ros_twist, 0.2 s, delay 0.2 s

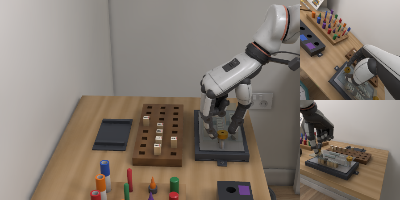R 343 -294 78, 1 -1 -100, 99 -10 2, 16, tips 16 40 177, 28 92 179, 9 63 102, -14 58 92, -30 57 82. Base. Camera 782 586 642, -25 -86 -44, -96 28 -2

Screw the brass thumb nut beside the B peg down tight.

twist: {linear: {x: 0.000, y: 0.000, z: 0.000}, angular: {x: 0.00, y: 0.00, z: 0.00}}
gripper: {position: 0.000}
thumb: {thumb_x: 0.024, thumb_y: 0.024, thumb_z: 0.002}
index: {index_x: -0.019, index_y: -0.022, index_z: -0.003}
middle: {middle_x: 0.000, middle_y: 0.000, middle_z: 0.000}
ring: {ring_x: 0.000, ring_y: 0.000, ring_z: 0.000}
little: {little_x: 0.000, little_y: 0.000, little_z: 0.000}
cmd_vel: {linear: {x: 0.000, y: 0.000}, angular: {z: 0.00}}
